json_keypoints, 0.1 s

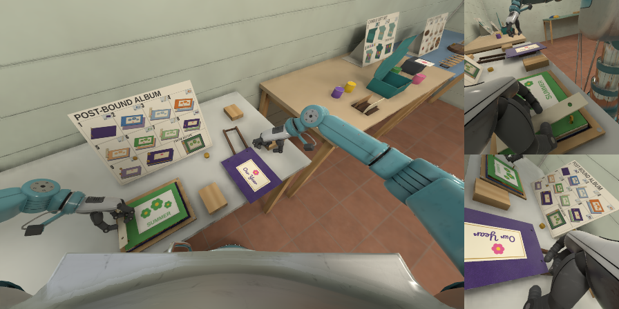R 499 -141 927, 1 4 -100, 23 97 4, 29, tips 16 16 107, 16 78 108, 7 44 74. L 222 358 885, -44 -29 -85, -53 85 -1, 9, tips 17 -29 107, 18 -61 107, 6 -45 63. Base. Head 0 54. Camera 115 0 1435, 58 0 -81, 0 -100 0
{"right": {"points": [498.2, -145.4, 1046.8, 493.6, -164.8, 925.9, 505.0, -116.7, 927.9], "thumb": [15.5, 16.4, 106.7], "index": [15.9, 77.9, 107.6], "middle": [6.6, 43.7, 74.4]}, "left": {"points": [275.6, 392.1, 986.6, 214.5, 370.3, 884.6, 230.2, 345.4, 884.7], "thumb": [17.3, -28.9, 107.3], "index": [18.0, -61.4, 107.0], "middle": [6.4, -45.3, 62.8]}, "base": [0.0, 0.0, 0.000], "head": [0.001, 0.948]}

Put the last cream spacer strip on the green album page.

{"right": {"points": [498.4, -145.4, 1046.7, 493.9, -164.8, 925.8, 505.2, -116.7, 927.8], "thumb": [15.3, 15.7, 106.9], "index": [16.0, 77.8, 107.4], "middle": [6.6, 43.9, 74.1]}, "left": {"points": [273.2, 394.9, 979.9, 213.5, 370.3, 878.3, 223.9, 353.2, 878.3], "thumb": [17.9, -33.4, 103.3], "index": [18.5, -56.5, 106.1], "middle": [6.5, -44.6, 63.5]}, "base": [-0.1, -0.1, 0.000]}
